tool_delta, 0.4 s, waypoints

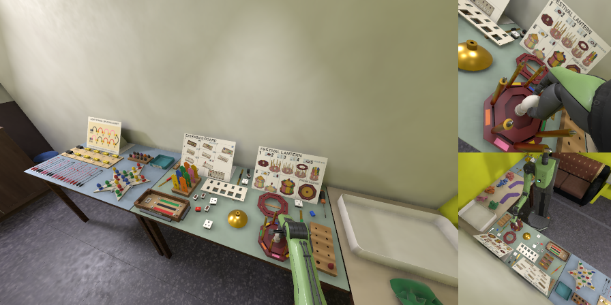R 244 735 384, 0 100 0, 22 0 98, 16, tips 13 25 124, 16 67 126, 7 45 69, -10 42 62. Base. Camera 1609, 0 58 82, 100 0 0

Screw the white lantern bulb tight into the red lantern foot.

R501499500500500500506t497497499i502504499m500500499r500500500 B500500501
